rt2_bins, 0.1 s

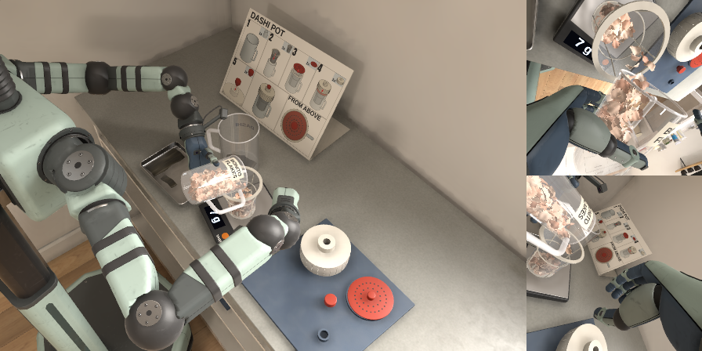R 354 -445 222, 22 14 -97, 81 52 26, 26, tips 13 20 105, 18 59 106, 3 59 106, -10 59 102. L 331 -258 213, -37 -92 13, 25 3 97, 80, tips 12 7 104, 18 -87 105, 3 -84 105, -11 -83 102. Base. Camera -142 -815 1130, 47 40 -78, 65 -76 0

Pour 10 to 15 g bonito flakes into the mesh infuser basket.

0 127 129 129 128 128 128 172 128 128 128 128 128 128 128 128 128 128 128 128 133 127 128 128 128 128 50 128 128 128 128 128 128 128 128 128 128 128 128 128 128 128
